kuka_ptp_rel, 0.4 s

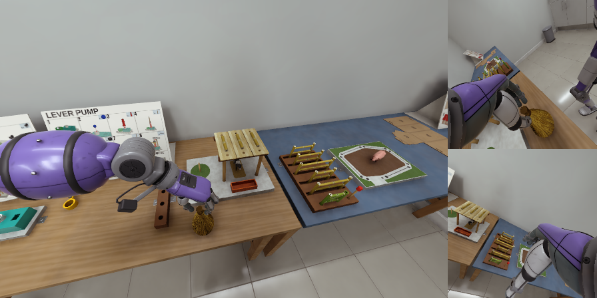R joints -4 83 91 121 102 -115 27, 274 -400 471, 0 0 -100, 100 0 0, 96, tips 15 -12 123, 21 106 124, 4 106 125, -13 107 122. L joints 102 57 -100 129 87 -45 -21, 336 70 134, -1 0 -100, -2 100 0, 28, tips 16 -25 124, 24 -68 125, 6 -68 125, -10 -40 66. Torso joints 461. Base. Head 0 45. Camera 155 0 550, 71 0 -70, 0 -100 0

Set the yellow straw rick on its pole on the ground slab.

R: PTP_REL {A1 0.02, A2 0.03, A3 0.02, A4 -0.06, A5 0.00, A6 -0.01, A7 -0.03}
L: PTP_REL {A1 1.00, A2 -0.45, A3 -2.19, A4 -0.42, A5 -0.39, A6 1.46, A7 0.01}
L: GRIP(16.0)
L: SET_thumb({thumb_x -0.1, thumb_y -5.3, thumb_z 0.1})
L: SET_index({index_x 0.0, index_y 6.1, index_z 0.1})
L: SET_middle({middle_x 0.0, middle_y 6.9, middle_z 0.0})
